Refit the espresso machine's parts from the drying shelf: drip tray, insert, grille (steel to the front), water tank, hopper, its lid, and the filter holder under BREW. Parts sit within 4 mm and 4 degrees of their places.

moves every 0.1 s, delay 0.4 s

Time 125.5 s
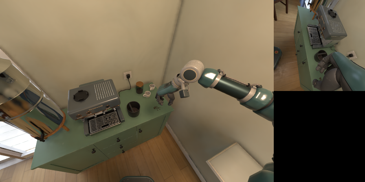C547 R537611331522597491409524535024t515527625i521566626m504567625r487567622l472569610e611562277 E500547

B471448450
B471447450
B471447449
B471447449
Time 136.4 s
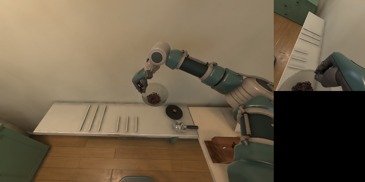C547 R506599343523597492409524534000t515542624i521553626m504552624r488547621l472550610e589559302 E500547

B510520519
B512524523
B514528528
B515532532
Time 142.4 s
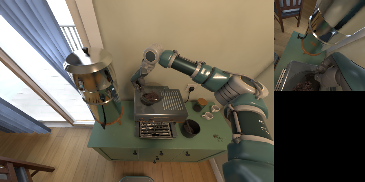C547 R503605351527595486411531533000t515542624i522553626m505553625r487548621l472550610e580561307 E500547

Rt507539476
hold
R498499499500500499500
R498499499
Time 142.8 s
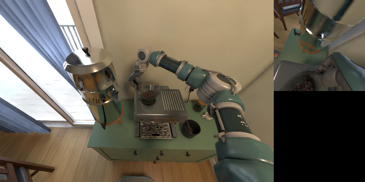C547 R501613360533592478413538532000t515542624i522553626m505553625r487548621l472550610e569563311 E500547

hold
hold
R499505498501500500500
R499510498502500501500
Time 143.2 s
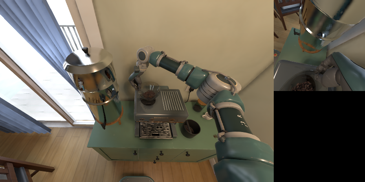C547 R501613360533592479413538532000t515542624i522553626m505553625r487548621l472550610e569563311 E500547

R497509500502500501500
R495502503502501502500
R496499501503500504500
R500497497506500505500
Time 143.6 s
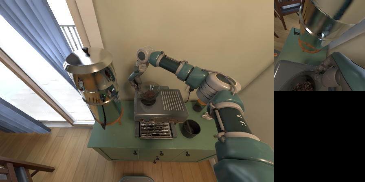C547 R501614360533592479413538532000t515542624i522553626m505553625r487548621l472550610e569563311 E500547

R503496494507500506500e520501491
R503496494507500506500
R502501495504500504500
R501505496502500502500
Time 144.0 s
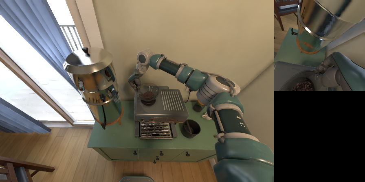C547 R500616361529594483412533533000t515542624i522553626m505552625r487548621l472550610e571566310 E500547

R500505498
hold
hold
hold
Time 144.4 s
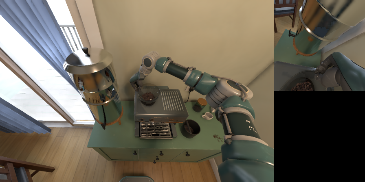C547 R501616360521597491410523536000t515542624i522553626m505552625r487548621l472550610e578567307 E500547

hold
hold
R499500498
hold
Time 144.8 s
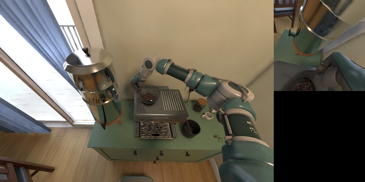C547 R501617360520598492409522536000t515542624i522553626m505553625r487548621l472550610e579568306 E500547

R499500499
hold
hold
R499501498t504531484i497477488m500495497
Rt501511496i499492497m500498499r500499500
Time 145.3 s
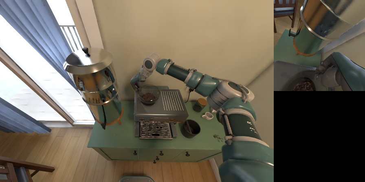C547 R501617360520598492409522536000t515542624i522553626m505553625r487548621l472550610e579568306 E500547

Rt500499500i500501500m500501500r500501500l500501500
Rt500499500i500501500m500501500l500502500
Rt500499500i500502500m500502500r500502500l500503500
Rt500499500i500502500m500503500r500503500l500503500
R499500499t500495499i500507499m500506500r500508500l499507500
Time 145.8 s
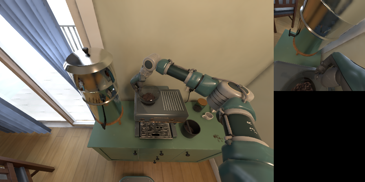C547 R501617359520598492409522536000t515542624i522553626m505553625r487548622l472550610e579568306 E500547

Rt500488499i500511499m500511500r500513500l500514500
Rt500488499i499511499m499511500r501510500l500514500
Rt500492500i499506500m499506501r500510500
Rr500506500l500504500
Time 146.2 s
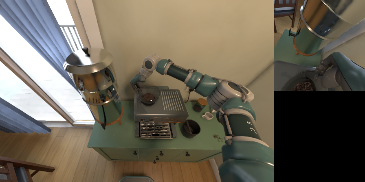C547 R501618359520598492409522536001t515539625i522555626m505555625r487550622l473553610e579568306 E500547

hold
hold
hold
R499498499
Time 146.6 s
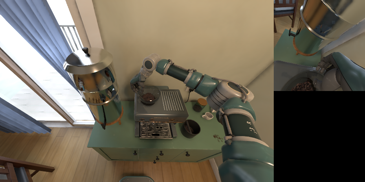C547 R501618359521598492409522536024t515528624i521566625m504566625r488563621l472567610e579568306 E500547

R499491499
R499482498
R499475498
R499471497
R500464493501502502500
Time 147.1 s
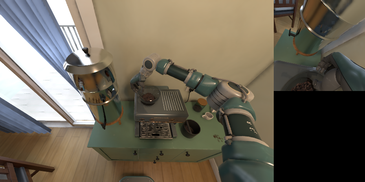C547 R501617360520598492409522536024t515527624i521566625m504566626r487567621l472568610e579568306 E500547

R501461486502505503500t500497501i500503500m500503500r500503500l500504500e514483494
R506469472504511506500t500492501i500509500m500509500r500509500l500509500
R509481459506516509500t500492500
R511489452507518511500
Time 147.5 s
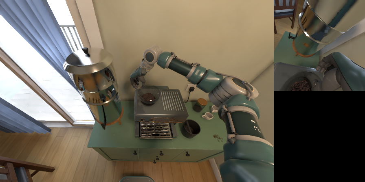C547 R501606359520598492409522536024t515527624i521566625m504566626r487567621l472568610e579564307 E500547

R509491453506518510500
R504494470503511507500
R499498489
hold
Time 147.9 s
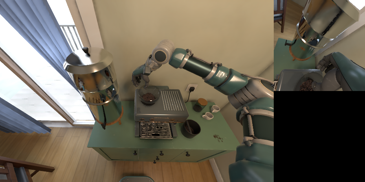C547 R504594347508600497416509553039t515520625i521574625m504574626r487575622l472577610e591559300 E500547

hold
hold
hold
hold
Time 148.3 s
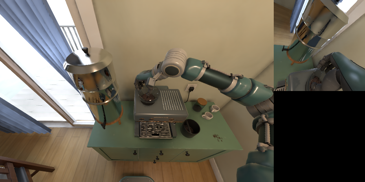C547 R506592337499600501423499564042t515519624i521575625m504575626r487576622l472577610e600560292 E500547

R500499498
hold
R499499499
hold
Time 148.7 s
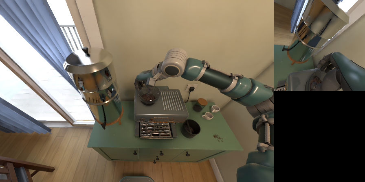C547 R506592337499600500423499564042t515519624i521575625m504575626r487576622l472577610e601560292 E500547

hold
B499498498
B495495494
B490489487
B485483480
B480476472
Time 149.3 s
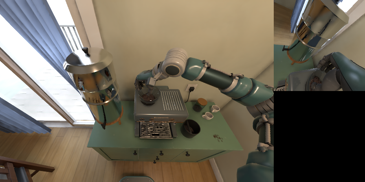C547 R506592337499600500423500564042t515519624i521575625m504575626r487576622l472577610e601560291 E500547

B475471466
B471467460
B467464456
B463460451
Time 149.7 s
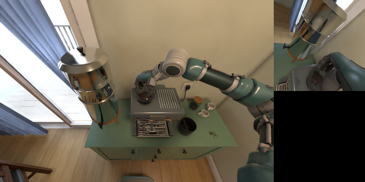C547 R507592336500600500423500564042t515519624i521575625m504575626r487576622l472577610e602560290 E500547

B460457447
B457454443
B455452440
B454451439
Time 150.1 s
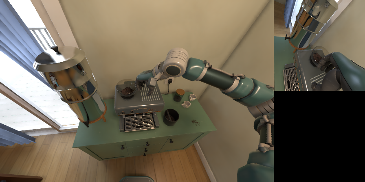C547 R507592336499600500423500564042t515519624i521575625m504575626r487576622l472577610e601560290 E500547

B453450438
B453450438
B454451439
B455452440
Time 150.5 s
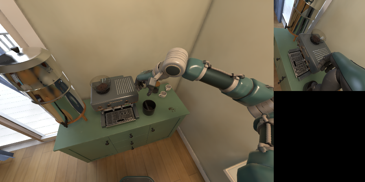C547 R507592336499600500423500564042t515519624i521575625m504575626r487576622l472577610e601560290 E500547

B457453442
B459456445
B462459450
B466463454
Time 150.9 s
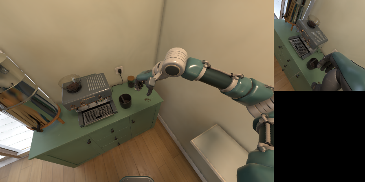C547 R506592337499600500423499564042t515519624i521575625m504575626r487576622l472577610e600560291 E500547

B470466459
B474471465
B479476472
B484482478
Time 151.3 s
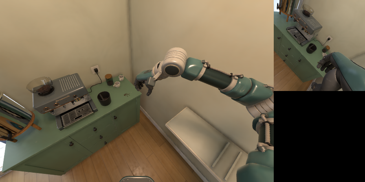C547 R506592337499600500423499564042t515519624i521575625m504575626r487576622l472577610e600560292 E500547

B489487484
B494492491
B498496496
B499496497
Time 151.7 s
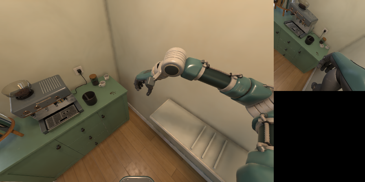C547 R506592337499600500423499564042t515519624i521575625m504575626r487576622l472577610e599560292 E500547

B498492493
B497487488
B495481483
B493476480
